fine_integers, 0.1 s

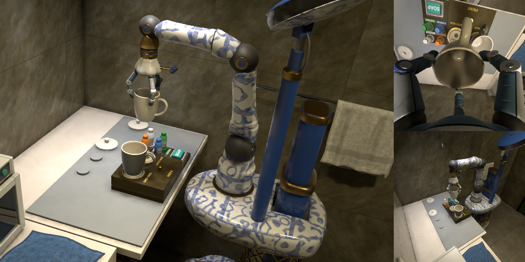R 421 36 1164, -1 1 -100, 34 94 1, 82, tips 0 -51 147, 43 24 146, -42 23 146. Base. Camera -69 1313 1798, 19 -85 -48, -95 -28 11
42127,3593,116448,-5481,-30847,-152,8219,0,-5123,14659,4255,2357,14628,-4159,2278,14624,0,0,0

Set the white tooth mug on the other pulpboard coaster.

42304,2138,111975,-5508,-30892,-41,6758,0,-3499,14480,1711,1013,13962,-1573,1058,14020,-7,2,0
